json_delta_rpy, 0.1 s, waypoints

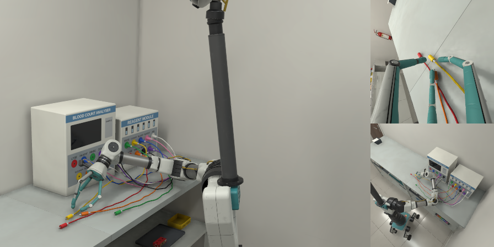R 643 -128 939, 23 76 -61, -17 -59 -79, 37, tips 0 -25 200, 22 13 200, -22 12 200. Base. Camera -2 1280 1660, 15 -96 -23, -98 -17 6

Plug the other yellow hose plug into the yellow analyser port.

{"arm": {"position": {"x": 6.8, "y": 16.4, "z": 0.6}, "grip": 0.09, "thumb": {"thumb_x": 0.0, "thumb_y": 11.7, "thumb_z": 0.0}, "index": {"index_x": -9.3, "index_y": -5.7, "index_z": 0.0}, "middle": {"middle_x": 10.4, "middle_y": -5.7, "middle_z": 0.0}}, "base": {"forward": -0.2, "left": -0.1, "turn_left": 0.0}}
